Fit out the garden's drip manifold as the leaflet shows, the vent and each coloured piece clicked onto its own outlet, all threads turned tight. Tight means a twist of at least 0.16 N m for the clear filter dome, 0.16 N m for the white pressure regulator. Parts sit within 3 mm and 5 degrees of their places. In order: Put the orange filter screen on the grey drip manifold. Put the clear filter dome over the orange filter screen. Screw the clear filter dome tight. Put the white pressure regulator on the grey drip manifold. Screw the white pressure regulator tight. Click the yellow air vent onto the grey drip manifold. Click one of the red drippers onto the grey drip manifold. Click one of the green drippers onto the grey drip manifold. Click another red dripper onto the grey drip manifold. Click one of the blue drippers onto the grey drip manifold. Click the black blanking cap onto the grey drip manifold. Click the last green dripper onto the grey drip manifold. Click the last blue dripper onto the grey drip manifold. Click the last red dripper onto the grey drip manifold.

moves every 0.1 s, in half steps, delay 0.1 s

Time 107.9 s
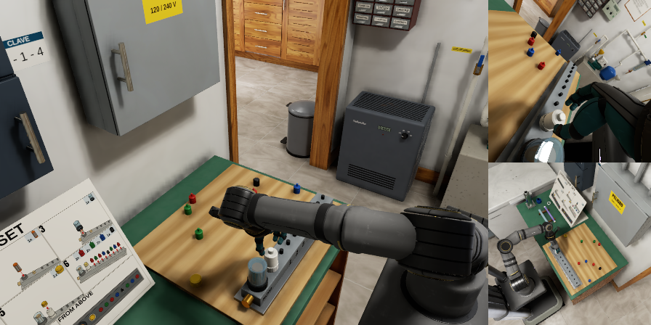C535 R513659398500600499560501580039t513513604i517565605m504565605e563594338

R500500500502376501500
R500500500500376500500e599426537
R500500500500376500500
R502500501500378500500
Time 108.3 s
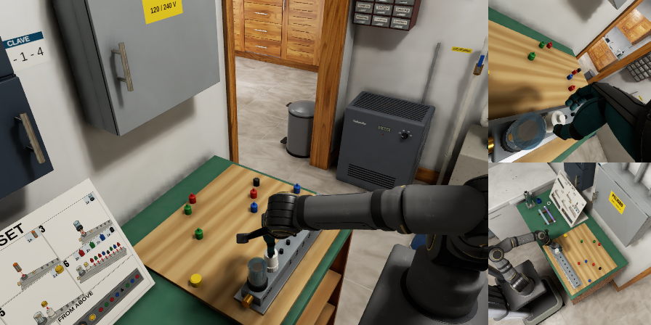C535 R513659398500600500484500599039t513513604i517565605m504565605e582582339

R503502499500388500500
R503502499500400500500
R500502500499410502500
R502506501499424502500e525478589
